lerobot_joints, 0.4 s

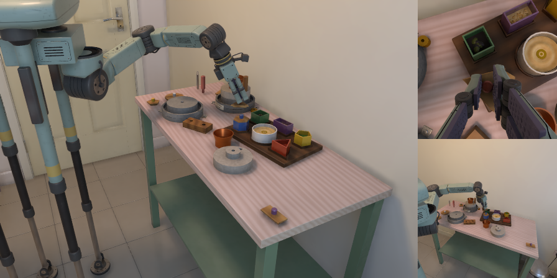R joints -61 100 75 114 97 85 -56, 763 26 144, 43 1 -90, 3 -100 0, 14. Torso joints 613. Base. Camera 475 -1202 650, 12 87 -48, 99 -14 0
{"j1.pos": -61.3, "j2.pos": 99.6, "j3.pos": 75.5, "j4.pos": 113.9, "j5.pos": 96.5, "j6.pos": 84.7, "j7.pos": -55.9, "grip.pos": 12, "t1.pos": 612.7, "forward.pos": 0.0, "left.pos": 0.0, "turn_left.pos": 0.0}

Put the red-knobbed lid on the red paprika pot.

{"j1.pos": -51.2, "j2.pos": 97.7, "j3.pos": 75.7, "j4.pos": 106.1, "j5.pos": 95.2, "j6.pos": 81.2, "j7.pos": -40.9, "grip.pos": 4, "t1.pos": 612.3, "forward.pos": 0.0, "left.pos": -0.2, "turn_left.pos": 0.0}
